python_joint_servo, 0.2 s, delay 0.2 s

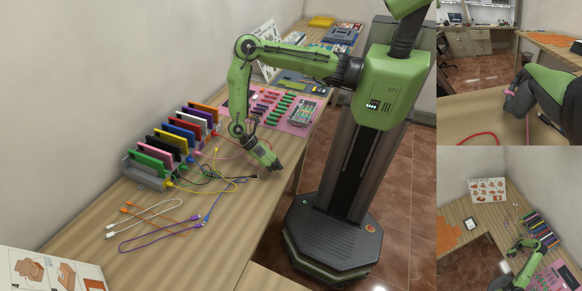R joints -54 119 106 44 85, 322 -269 29, -43 29 -86, 49 87 5, 1, tips 18 36 105, 19 58 107, 6 46 62, -10 43 56. Torso joints 610. Base. Camera 1116 -25 789, -65 -42 -63, -52 85 -2
arm.servo_j([-0.947, 2.080, 1.854, 0.760, 1.486])
arm.gripper.move(0.001)
arm.move_thumb(0.018, 0.036, 0.105)
arm.move_index(0.019, 0.058, 0.107)
arm.move_middle(0.006, 0.046, 0.062)
arm.move_ring(-0.010, 0.043, 0.056)
torso.move(0.610)
base.move(0.000, 0.000, 0.000)

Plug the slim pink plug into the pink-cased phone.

arm.servo_j([-0.830, 1.898, 1.929, 0.543, 1.583])
arm.gripper.move(0.000)
arm.move_thumb(0.019, 0.044, 0.102)
arm.move_index(0.020, 0.051, 0.104)
arm.move_middle(0.006, 0.046, 0.061)
